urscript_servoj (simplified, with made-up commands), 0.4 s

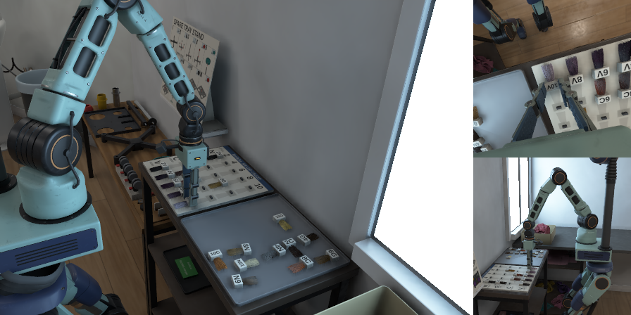R joints -34 33 -21 125 27 26 -6, 400 108 39, -1 1 -100, 3 100 1, 31. Torso joints 361. Base. Camera -31 -864 760, 45 75 -48, 87 -49 5
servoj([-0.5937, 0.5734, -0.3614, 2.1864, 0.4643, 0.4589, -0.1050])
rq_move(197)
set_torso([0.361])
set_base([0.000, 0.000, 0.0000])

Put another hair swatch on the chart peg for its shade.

servoj([-0.5832, 0.5764, -0.3518, 2.1886, 0.4707, 0.4493, -0.1144])
rq_move(177)
